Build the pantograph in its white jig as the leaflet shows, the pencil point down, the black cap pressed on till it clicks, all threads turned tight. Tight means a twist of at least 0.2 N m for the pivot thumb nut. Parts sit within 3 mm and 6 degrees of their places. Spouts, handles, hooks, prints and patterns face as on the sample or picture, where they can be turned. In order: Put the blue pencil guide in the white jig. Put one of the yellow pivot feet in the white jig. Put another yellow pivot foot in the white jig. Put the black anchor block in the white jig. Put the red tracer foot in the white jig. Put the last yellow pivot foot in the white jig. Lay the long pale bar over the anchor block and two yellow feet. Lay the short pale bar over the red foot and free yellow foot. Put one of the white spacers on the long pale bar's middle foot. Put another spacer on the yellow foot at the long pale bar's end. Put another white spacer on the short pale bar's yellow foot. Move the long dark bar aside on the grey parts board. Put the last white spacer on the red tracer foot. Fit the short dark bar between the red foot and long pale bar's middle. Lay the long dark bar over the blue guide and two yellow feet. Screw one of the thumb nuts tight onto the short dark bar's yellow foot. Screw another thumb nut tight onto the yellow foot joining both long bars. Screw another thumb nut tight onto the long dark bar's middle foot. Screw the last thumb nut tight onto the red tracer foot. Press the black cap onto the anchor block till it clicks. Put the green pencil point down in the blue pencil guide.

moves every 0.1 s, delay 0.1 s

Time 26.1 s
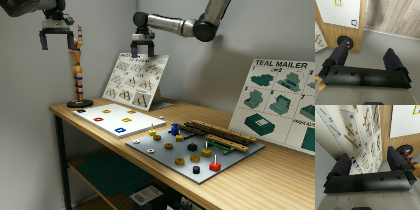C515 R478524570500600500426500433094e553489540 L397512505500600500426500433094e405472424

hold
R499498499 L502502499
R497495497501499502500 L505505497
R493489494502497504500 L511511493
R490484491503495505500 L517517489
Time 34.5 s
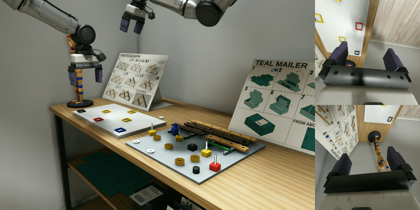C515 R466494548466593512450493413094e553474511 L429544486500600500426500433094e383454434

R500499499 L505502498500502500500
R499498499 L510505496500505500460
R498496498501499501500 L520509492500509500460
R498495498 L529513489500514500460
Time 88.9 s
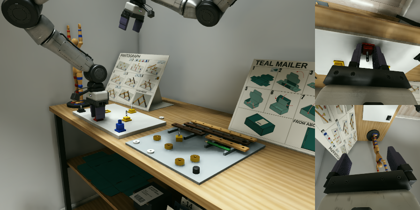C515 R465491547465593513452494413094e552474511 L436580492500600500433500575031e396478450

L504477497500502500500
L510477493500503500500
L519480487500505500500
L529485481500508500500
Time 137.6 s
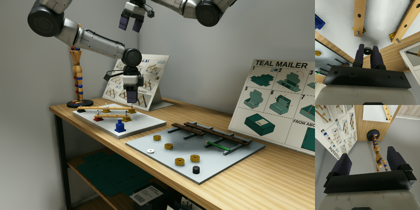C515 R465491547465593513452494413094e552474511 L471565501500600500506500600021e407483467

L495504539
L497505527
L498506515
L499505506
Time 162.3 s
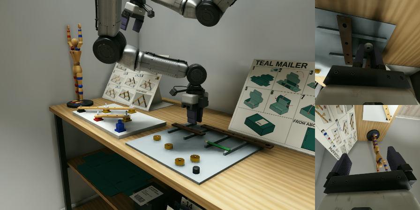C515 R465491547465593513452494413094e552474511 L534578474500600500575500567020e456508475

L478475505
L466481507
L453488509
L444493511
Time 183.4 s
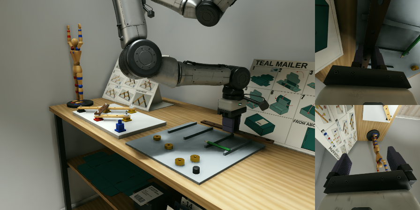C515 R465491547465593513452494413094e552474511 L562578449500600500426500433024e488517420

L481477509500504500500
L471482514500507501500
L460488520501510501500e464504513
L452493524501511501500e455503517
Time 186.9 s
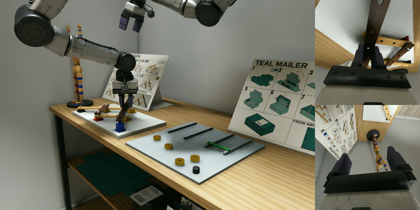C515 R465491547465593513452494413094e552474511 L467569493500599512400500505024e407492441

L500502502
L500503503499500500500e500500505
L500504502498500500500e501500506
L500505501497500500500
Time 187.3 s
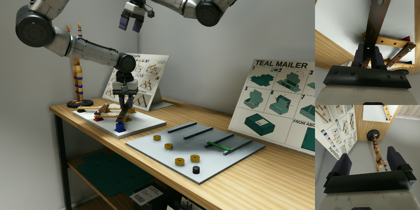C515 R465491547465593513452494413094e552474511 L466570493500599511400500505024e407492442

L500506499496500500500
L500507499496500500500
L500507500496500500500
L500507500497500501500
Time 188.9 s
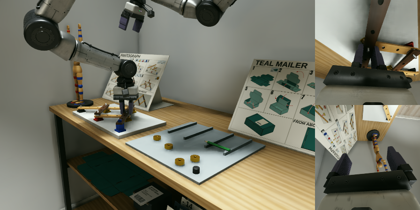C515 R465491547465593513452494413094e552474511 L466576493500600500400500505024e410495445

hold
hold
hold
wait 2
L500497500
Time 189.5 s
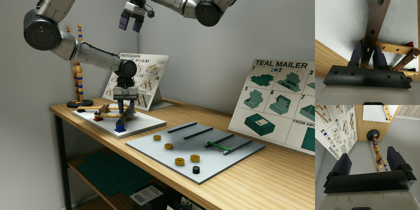C515 R465491547465593513452494413094e552474511 L466576493500600500400500505034e410495445

L500494499
L501490497
L504487494
L509486486
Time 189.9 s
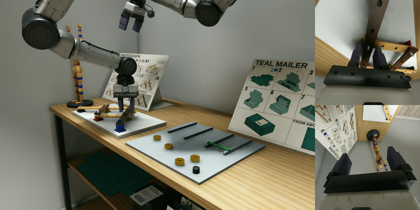C515 R465491547465593513452494413094e552474511 L467573492500600500400500505034e409494445

L514488477500500500503
L520492467
L525496459
L529500454
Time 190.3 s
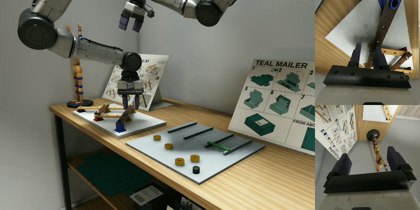C515 R465491547465593513452494413094e552474511 L474568482500600500400500505034e409494441

L531503450e514513479
L532504449
L531505450
L528507455
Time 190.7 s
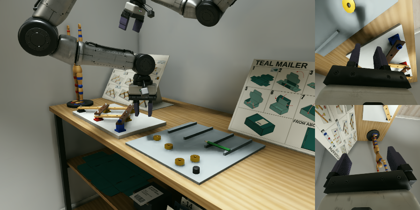C515 R465491547465593513452494413094e552474511 L488570461500600500400500505037e415499431

L523508462
L517508472
L512507480
L507506490
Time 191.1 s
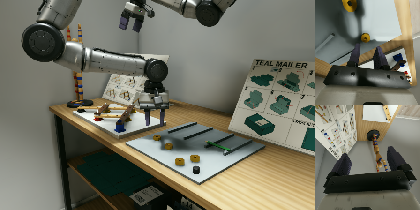C515 R465491547465593513452494413094e552474511 L498573446500600500400500505037e422504422

L503505495
hold
hold
hold
hold
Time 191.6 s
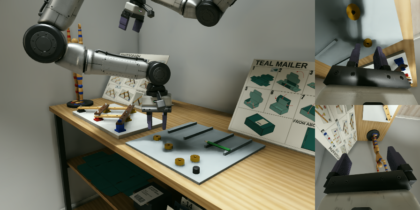C515 R465491547465593513452494413094e552474511 L499574444500600500400500505037e424505420

hold
L500504501
L499508501e501501505
L499513500500501500500
L499517500
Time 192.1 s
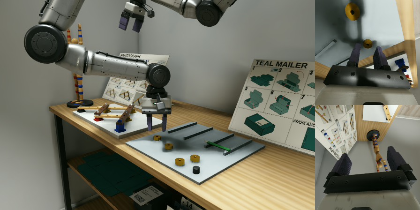C515 R465491547465593513452494413094e552474511 L499577444500600500400500506037e425505421

L500518500
L501515500
L500510500
L500505500
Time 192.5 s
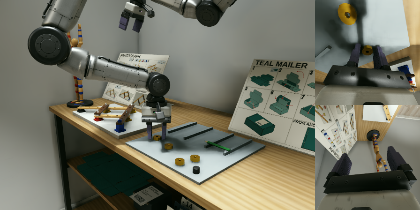C515 R465491547465593513452494413094e552474511 L499584444500600500400500506037e427506422

hold
hold
L500500500499500500464
hold
hold
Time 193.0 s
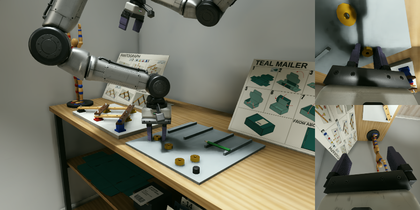C515 R465491547465593513452494413094e552474511 L499585444500600500400500506037e427507422

hold
hold
hold
hold
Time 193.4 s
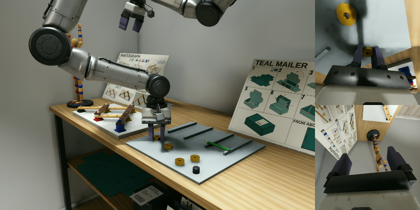C515 R465491547465593513452494413094e552474511 L499585444500600499400500506026e427507422

hold
L500497500
L500492500
L500486500
L499480501
L497474504500497500500
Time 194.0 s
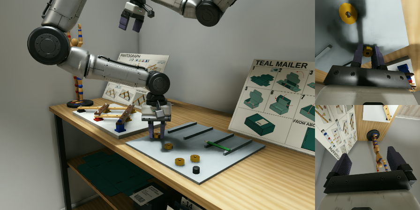C515 R465491547465593513452494413094e552474511 L499581444500600499400500506026e426506421

L493472509500492501500
L486476519500486501500e487492503
L480481529501479500500e485491505
L471488540501471500500e484490505
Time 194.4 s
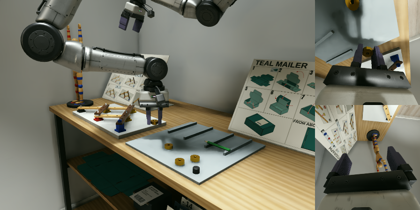C515 R465491547465593513452494413094e552474511 L496570448500600499400500495026e422503421

L466493546500465500500
L463496551500462500500
L461498554500460500500
L461498554500460500500
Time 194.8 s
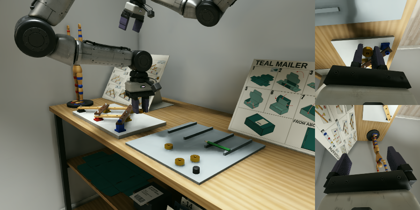C515 R465491547465593513452494413094e552474511 L481566467500600499415500448026e416499423

L461497553501460500500e499500510
L461497553501460501500e502502513
L461498554500460501500e506505515
L462498554500460500500e510508518
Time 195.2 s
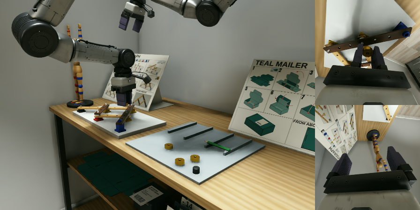C515 R465491547465593513452494413094e552474511 L463565490500600500460500408026e415499427

L462498553501460500500e512509521
L465499548501464501500
L469502542500469501500
L477505533500476500500
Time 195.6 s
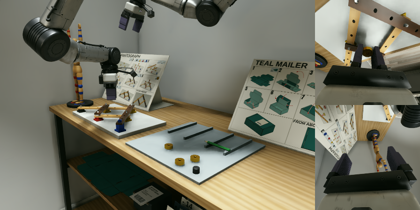C515 R465491547465593513452494413094e552474511 L446565511500600500517500402026e419503436

L484505523500483501500
L491505512500490501500
L496505505
L499503502501499500500
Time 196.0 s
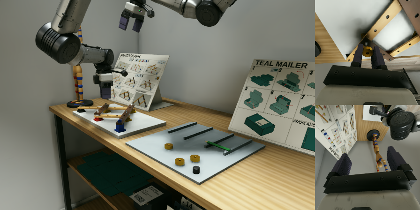C515 R465491547465593513452494413094e552474511 L438567522500600499544499410026e424505443

hold
hold
hold
hold
L500501499500482500500
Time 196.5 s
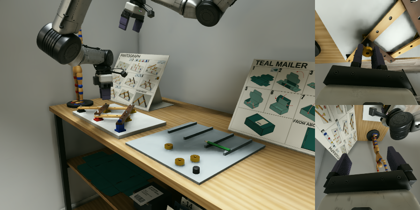C515 R465491547465593513452494413094e552474511 L438568522500600500545500411026e424505443

L500502499500463500500
L501502499500455500500e522512495
L501502500500455501500e530515495
L499504501500455501500e551521495
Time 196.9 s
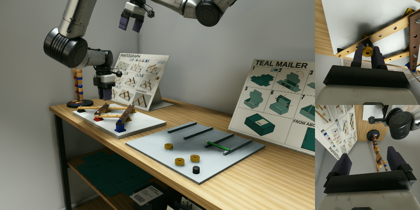C515 R465491547465593513452494413094e552474511 L438568522500600500578500438026e430509442

L501508500501455500500e568523499
L502509499500454500500e575517506
L500508499499458501500e573510515
L500507500499474501500e551503514
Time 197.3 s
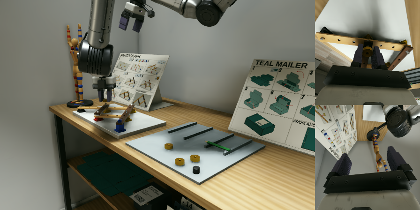C515 R465491547465593513452494413094e552474511 L438571522500600501600500501026e456517443

L501506500500491501500e525500508
L499504500e511500504
L500503500e508500503
hold
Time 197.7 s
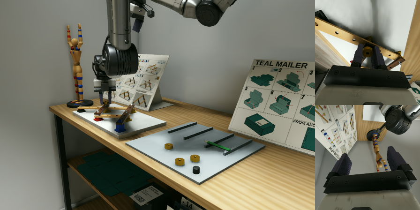C515 R465491547465593513452494413094e552474511 L438573522500600500597500524025e470518447

L500502499500500500500
hold
hold
L500502499500515500500e505500502
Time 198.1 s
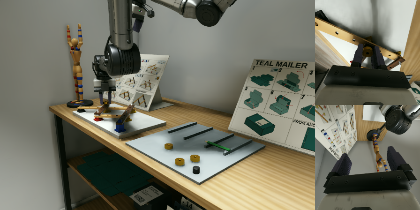C515 R465491547465593513452494413094e552474511 L438573522500600500597500525025e472518448

L500502499500531500500e506500503
L500501500500545500500
L500501500500554500500
L499501500500558500500
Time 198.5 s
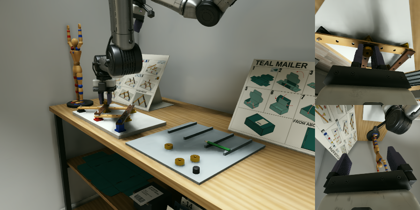C515 R465491547465593513452494413094e552474511 L438573522500600501599500486024e471518448

L499501500500559500500
L500501500500559500500
L500501500500559500500e459493494
L500501500500559500500
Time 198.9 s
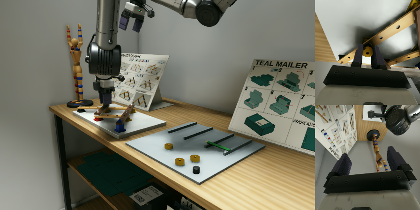C515 R465491547465593513452494413094e552474511 L438573522500600501554501416024e457517443

L500501499499559500500
L500501499499559500500
L500501499500559500500
L500501499500559500500
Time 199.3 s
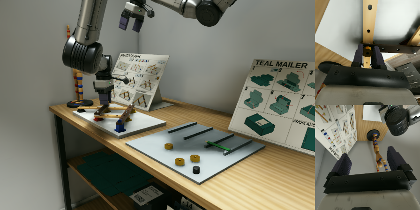C515 R465491547465593513452494413094e552474511 L438573522500600500471500404024e440513442

L500501499499559500500
L500501499499559500500
L500501499499559500500
L500501499500559501500
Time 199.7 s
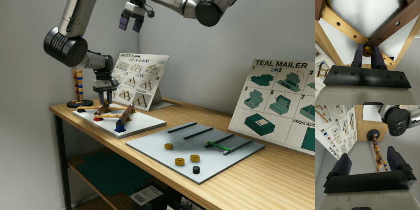C515 R465491547465593513452494413094e552474511 L438573523501600500408501461024e427507444

L500501498500559501500
L500501498500559500500
L500501499499559500500
L499501499499559501500
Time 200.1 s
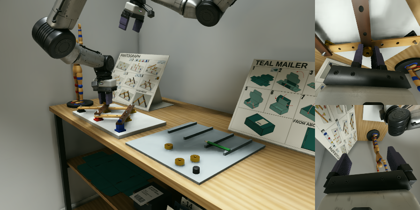C515 R465491547465593513452494413094e552474511 L438573522500600500411500545024e417500448

L499501499500559501500
L499501499500558500500
L499501499500558500500
L499501499500559501500
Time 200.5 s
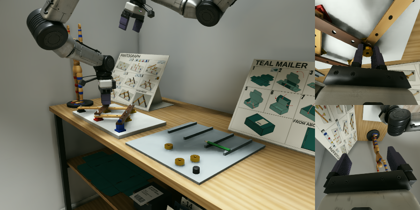C515 R465491547465593513452494413094e552474511 L438574522500600500477500597024e411493453

L499501499500559501500
L499501499500558500500
L499501499500558500500
L499501499500558501500
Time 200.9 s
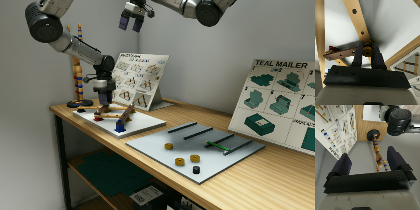C515 R465491547465593513452494413094e552474511 L438574522500600500559500581024e407488458

L500501500500557501500
L500501500500549500500
L500501500500538500511e496490510
L500501499500522500500
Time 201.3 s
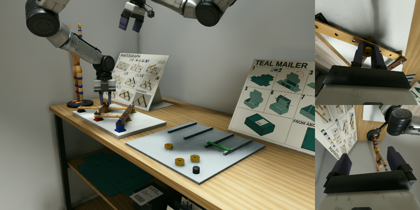C515 R465491547465593513452494413094e552474511 L438574522500600500599500513024e404483462

hold
hold
hold
hold
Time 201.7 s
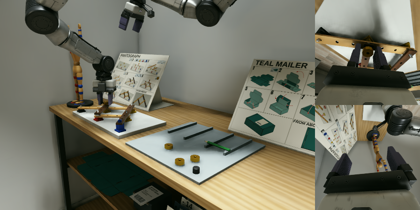C515 R465491547465593513452494413094e552474511 L438574522500600500600500494035e403482464

L500500501500498500500
L500500500500485500500
L500500500500470500500
L500500500500456500500
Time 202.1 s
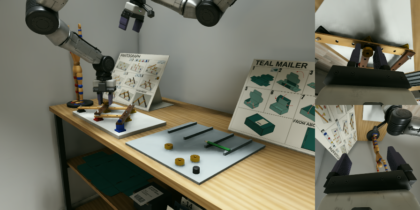C515 R465491547465593513452494413094e552474511 L438574522500600500600500503035e404482463

L500500500500446500500
L500500500500441500500
L501500500500441500500
L500500500500441500500
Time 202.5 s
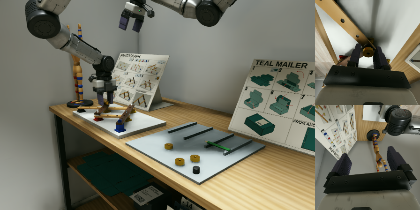C515 R465491547465593513452494413094e552474511 L438574522500600500571500570035e406486460

L500500500500440500500
L500500500500441500500
L500500500500441500500
L500500501500441501500
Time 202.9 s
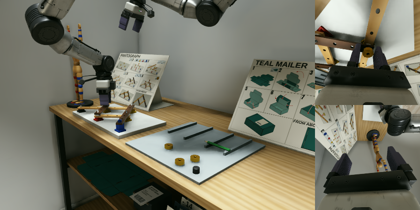C515 R465491547465593513452494413094e552474511 L438574522500600499491501600035e409491455

L500500500500440501500
L501500500500441500500
L500500500500441500500
L500500500500441500500
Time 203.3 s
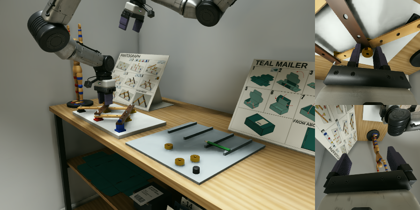C515 R465491547465593513452494413094e552474511 L438574522500600499417500556035e414497451

L500500500500441500500
L500500500500441501500
L500500500500441501500e526518488
L501500500501441500500
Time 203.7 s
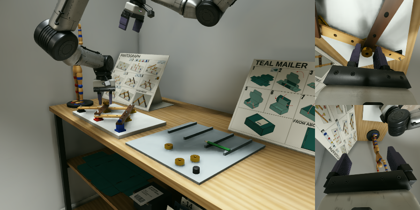C515 R465491547465593513452494413094e552474511 L438574522500600499404500471035e422503446

L501501500501440500500
L500500500500441501500
L500500500500441500500
L500500500500441500500
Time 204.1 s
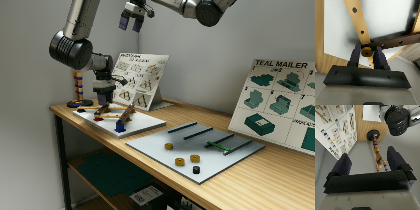C515 R465491547465593513452494413094e552474511 L438574522500600500462500408035e435511442

L500500500500441500500
L500500500500441501500
L500500500500441501500e536508504
L501500501500441500500
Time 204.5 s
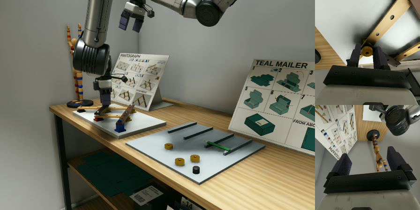C515 R465491547465593513452494413094e552474511 L438574522500600500547500412035e451516442

L500499501500443500500
L501500500500451501500e531502509
L500500500500462501465
L499500500500478500500
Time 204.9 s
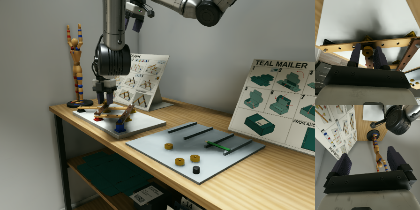C515 R465491547465593513452494413094e552474511 L438574522500600500597500475035e466518446

hold
hold
hold
hold
